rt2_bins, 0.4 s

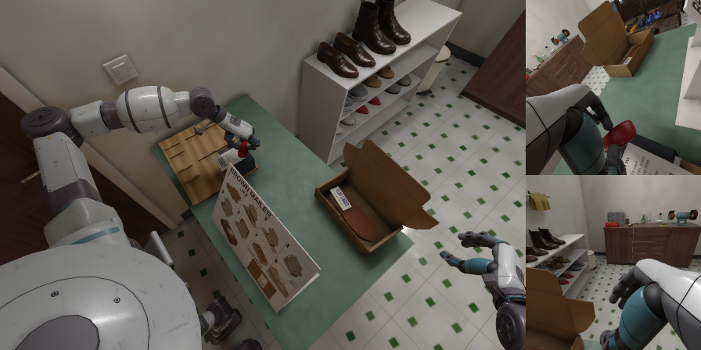R 778 -251 1029, 12 56 -82, 99 -9 8, 50, tips 21 23 153, 30 93 154, 6 93 154. L 565 460 934, -1 -1 -100, -72 70 0, 16, tips 25 -33 133, 26 -82 135, 8 -56 81. Base. Camera 306 -97 1735, 26 44 -86, 79 -61 -7

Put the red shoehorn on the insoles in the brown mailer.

0 128 128 128 128 128 128 149 128 128 128 128 128 128 128 128 128 160 79 127 127 128 132 230 128 128 128 128 128 128 128 128 128 128 128 128
